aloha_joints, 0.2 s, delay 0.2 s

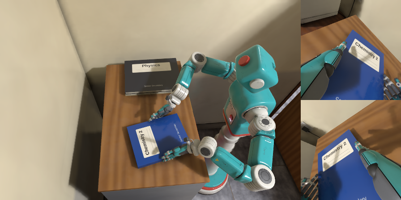R joints 110 19 -101 85 -105 36 -33, 449 84 56, 18 94 -28, 76 -31 -57, 22, tips 37 68 49, 17 95 64, 3 106 60, -12 101 57, -26 86 49. L joints 90 70 -73 112 69 -52 140, 430 177 57, 56 -78 -28, -56 -60 57, 21, tips 36 -69 49, 18 -95 64, 3 -105 61, -12 -100 58, -27 -85 50. Torso joints 401. Camera 531 514 824, -5 -59 -81, -100 8 0
[1.567, 1.225, -1.273, 1.952, 1.201, -0.910, 2.441, 0.34, 0.036, -0.069, 0.049, 0.018, -0.095, 0.064, 0.003, -0.105, 0.061, -0.012, -0.100, 0.058, -0.027, -0.085, 0.050, 1.911, 0.335, -1.757, 1.486, -1.830, 0.626, -0.568, 0.35, 0.037, 0.068, 0.049, 0.017, 0.095, 0.064, 0.003, 0.106, 0.060, -0.012, 0.101, 0.057, -0.026, 0.086, 0.049, 0.401]

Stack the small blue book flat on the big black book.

[1.565, 1.210, -1.270, 1.957, 1.200, -0.896, 2.464, 0.10, 0.036, -0.069, 0.049, 0.018, -0.094, 0.064, 0.003, -0.095, 0.072, -0.013, -0.090, 0.070, -0.027, -0.075, 0.062, 1.907, 0.334, -1.747, 1.491, -1.823, 0.612, -0.563, 0.11, 0.037, 0.068, 0.050, 0.017, 0.095, 0.064, 0.003, 0.096, 0.072, -0.012, 0.091, 0.069, -0.028, 0.075, 0.061, 0.401]
